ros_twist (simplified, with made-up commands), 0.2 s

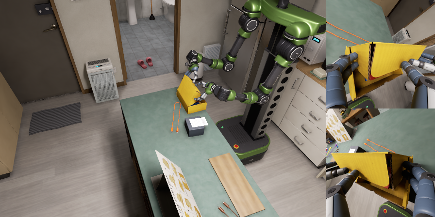R 602 -113 1002, 55 56 -62, 33 -83 -45, 96, tips 0 -58 145, 12 56 147, -12 55 147. L 600 29 1003, 54 -59 -60, -32 -81 50, 96, tips 0 56 146, 12 -57 146, -12 -58 147. Base. Camera 1232 1171 2064, -22 -69 -69, -95 32 -2

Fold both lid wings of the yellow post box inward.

right_twist: {linear: {x: -0.020, y: -0.004, z: -0.025}, angular: {x: -0.09, y: -0.09, z: 0.12}}
right_gripper: {position: 0.093}
right_thumb: {thumb_x: 0.000, thumb_y: 0.000, thumb_z: 0.000}
right_index: {index_x: 0.000, index_y: -0.006, index_z: 0.000}
right_middle: {middle_x: 0.000, middle_y: 0.000, middle_z: 0.000}
left_twist: {linear: {x: -0.023, y: 0.030, z: 0.005}, angular: {x: -0.60, y: 0.03, z: -0.30}}
left_gripper: {position: 0.096}
left_thumb: {thumb_x: 0.000, thumb_y: 0.007, thumb_z: 0.001}
left_index: {index_x: 0.000, index_y: -0.009, index_z: -0.002}
left_middle: {middle_x: 0.000, middle_y: 0.000, middle_z: 0.000}
cmd_vel: {linear: {x: 0.000, y: 0.000}, angular: {z: 0.00}}
